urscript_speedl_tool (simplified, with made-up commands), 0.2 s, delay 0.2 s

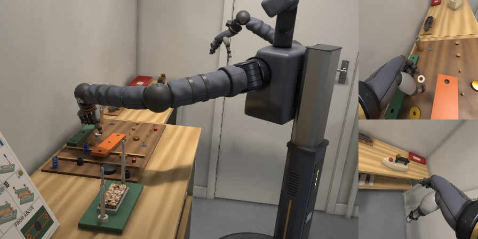R 239 342 2043, 0 100 0, -77 0 63, 96, tips 15 -12 123, 21 106 124, 4 106 125, -13 107 122, -28 104 102. L -296 571 1454, 28 95 13, 44 0 -90, 26, tips 15 -18 125, 15 -75 126, 7 -44 74, -10 -40 66, -22 -39 60. Base. Camera 621, 2 33 94, 100 -6 0

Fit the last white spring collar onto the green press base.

right: speedl(in_tool([0.000, 0.000, 0.000, 0.00, 0.00, 0.00]), a=5)
right: rq_move(0)
right: set_thumb([0.000, 0.000, 0.000])
right: set_index([0.000, 0.000, 0.000])
right: set_middle([0.000, 0.000, 0.000])
right: set_ring([0.000, 0.000, 0.000])
right: set_little([0.000, 0.000, 0.000])
left: speedl(in_tool([-0.020, -0.005, 0.051, 0.00, 0.00, 0.00]), a=5)
left: rq_move(186)
left: set_thumb([0.000, 0.000, 0.000])
left: set_index([0.000, 0.000, 0.000])
left: set_middle([0.000, 0.000, 0.000])
left: set_ring([0.000, 0.000, 0.000])
left: set_little([0.000, 0.000, 0.000])
set_base([0.000, 0.000, 0.00])
